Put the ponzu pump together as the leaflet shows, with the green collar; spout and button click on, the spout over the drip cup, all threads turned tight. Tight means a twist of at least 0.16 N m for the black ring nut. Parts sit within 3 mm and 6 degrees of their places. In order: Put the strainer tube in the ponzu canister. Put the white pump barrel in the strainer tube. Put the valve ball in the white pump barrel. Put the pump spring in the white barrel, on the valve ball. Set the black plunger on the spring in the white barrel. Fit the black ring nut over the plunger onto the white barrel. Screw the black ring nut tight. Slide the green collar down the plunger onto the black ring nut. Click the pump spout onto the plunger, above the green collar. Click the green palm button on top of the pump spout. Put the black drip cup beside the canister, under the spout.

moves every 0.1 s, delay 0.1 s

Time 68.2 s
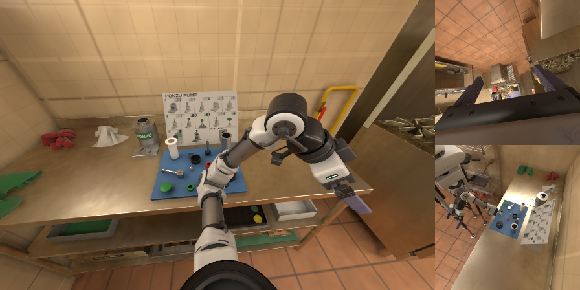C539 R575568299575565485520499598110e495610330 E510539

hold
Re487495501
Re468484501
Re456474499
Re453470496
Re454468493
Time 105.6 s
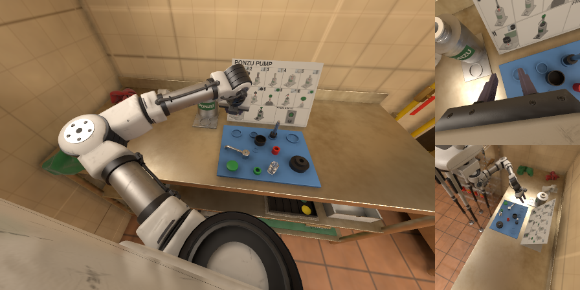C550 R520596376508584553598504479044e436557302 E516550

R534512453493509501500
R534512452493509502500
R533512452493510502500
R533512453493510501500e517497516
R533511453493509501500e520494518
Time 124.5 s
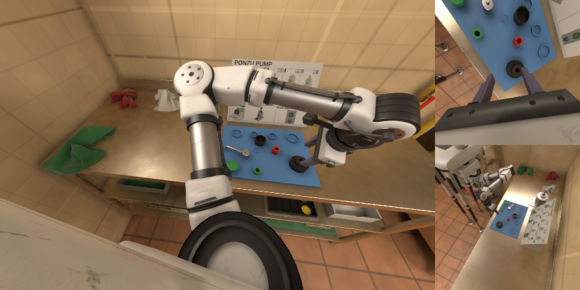C550 R574594318496594535536469588058e492542330 E516550

R539508453492487495500
R539508454493487495500
R540508454493486495500
R540508454492486496500e550500490
R540508453492486497500
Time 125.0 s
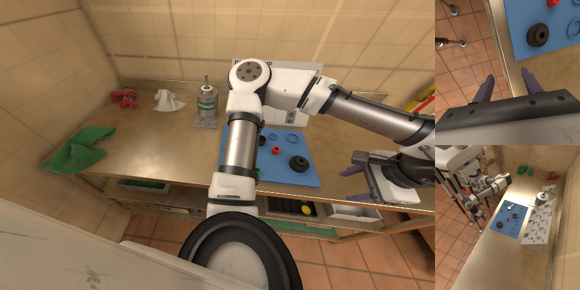C550 R596599292498598521509479597058e522542329 E516550

R540508454493486497500
R540508454493486497500e550522487
R540508454493486497500
R539508454492485498500
R534507460494488498500
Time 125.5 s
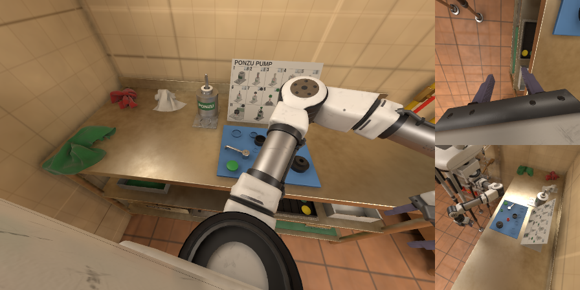C550 R618603266499600506482493598058e550548321 E516550

R525507471496494498500
R515506483498498499500
R506503494
hold
hold
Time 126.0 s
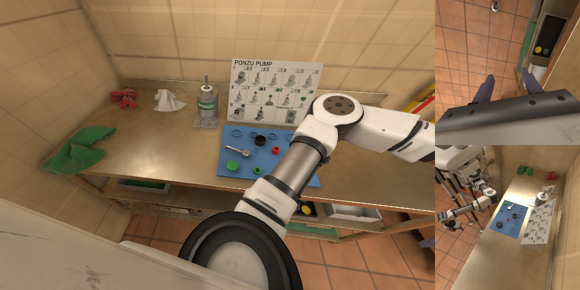C550 R630607253500600500470500595058e563552313 E516550

hold
B501500503
B503499513
B507499527
B510499541
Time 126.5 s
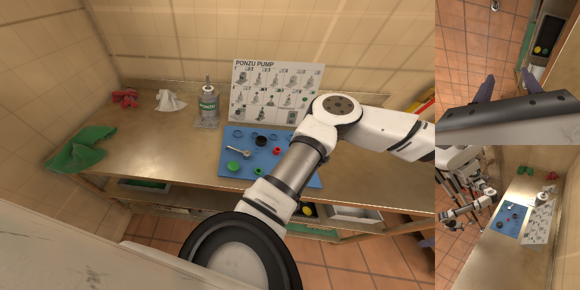C550 R630606253500600500470500596058e563552313 E516550

R500500501 B513498552
B515498560
B517498566
R500500500 B517498570
B517498571
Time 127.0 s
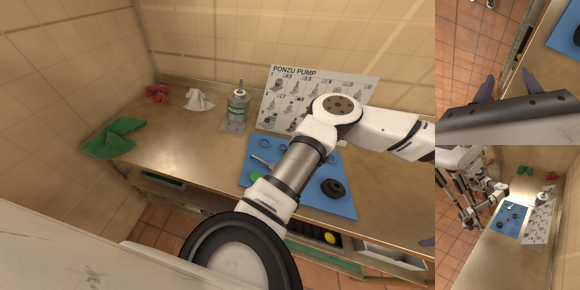C550 R630606253500600500470500596058e563552313 E516550

B517498568
B515498562
B513498553
B510498542
B507499529
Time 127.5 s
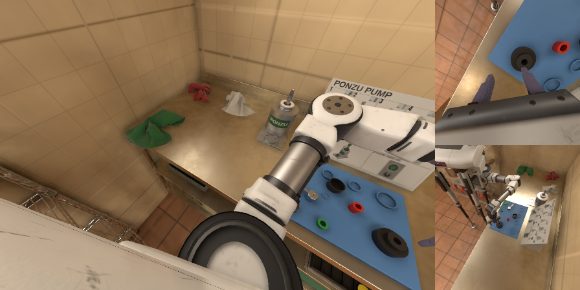C550 R630606253500600500470500596058e563552313 E516550

B504500516
hold
hold
hold
hold
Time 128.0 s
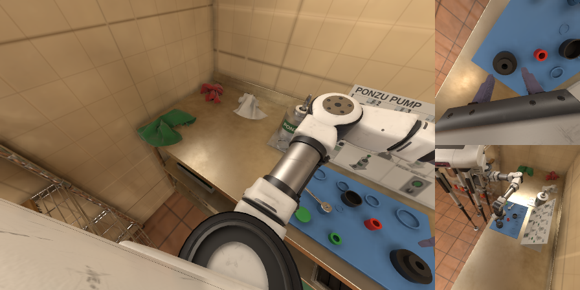C550 R630606253500600500470500596058e563552313 E516550

hold
E498499
E484498
E458495
E425492
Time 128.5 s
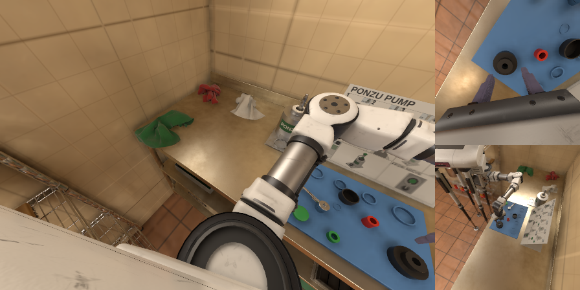C549 R629607257500600500467500594058e560552315 E514550

E394488
E370486
E355484
E353484
E362485
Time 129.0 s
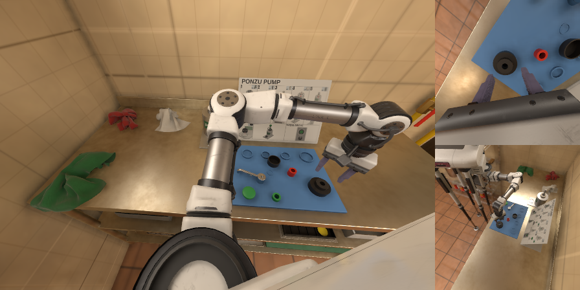C545 R589608326500600500418500557058e499554333 E478546

E383487
E412490
E448494
hold
hold
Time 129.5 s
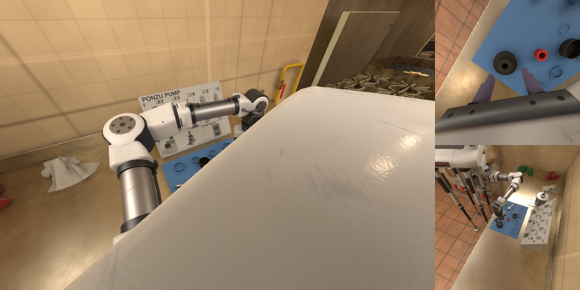C542 R528609357500600500400500508058e447555317 E448542

hold
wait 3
E502500
E518501
E547503
E577505
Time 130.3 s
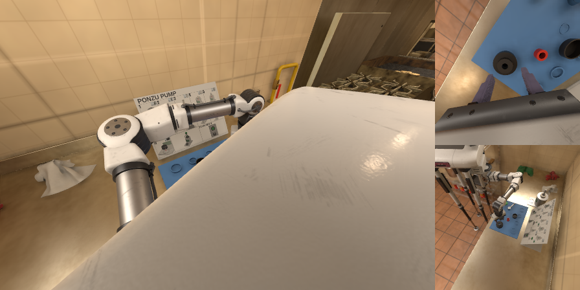C542 R529609357500600500400500508058e447555317 E448542

E595507
E592506
E567505
hold
hold
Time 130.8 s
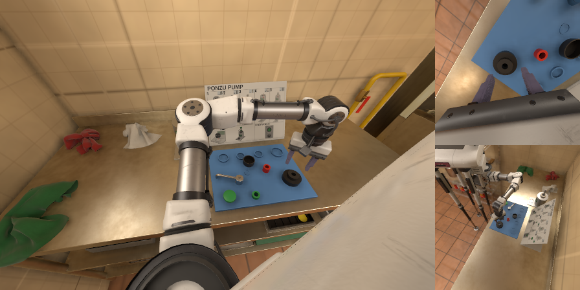C544 R580609334500600500413500549058e489554332 E473544

hold
hold
hold
hold
R500501500500499500500
R501506499500494500500
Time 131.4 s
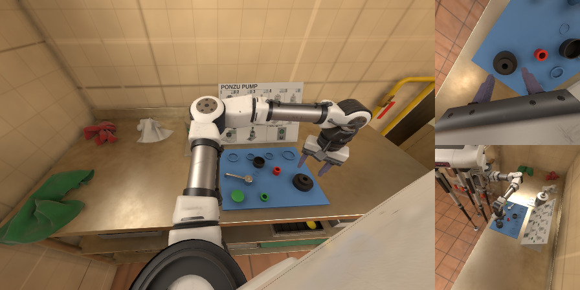C544 R585608330500600500416500554058e495554332 E476544

R502511499500487500500
R502511499500475500500
R502509499500465500500e502496499
R501507499501461500500e502490497
R501507499501462500500e502493498
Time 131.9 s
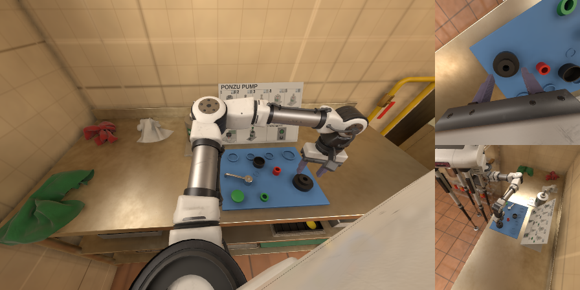C544 R586613329500600500401500513058e496554332 E476544

R501511500500473500500e502500500
R501515500500486500500e501504501
R500510500500495500500e501504501
Re500500500
R500500500
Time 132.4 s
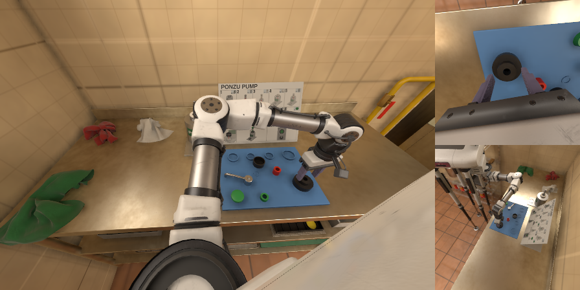C544 R586618329500600501402500479058e496554332 E476544

hold
R500501500
R500506500
R501512499
R501513499
R501511500
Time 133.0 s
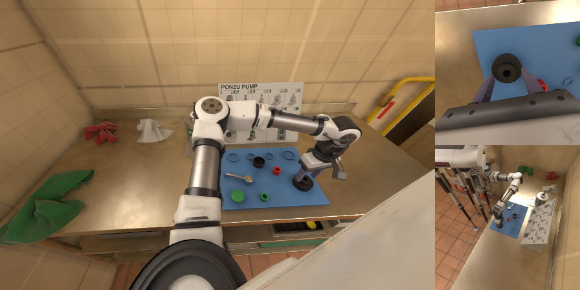C544 R587621329500600500402500479058e497555332 E476544

R500507500
hold
R500500500
hold
R500500500500500500477
R500500500
hold
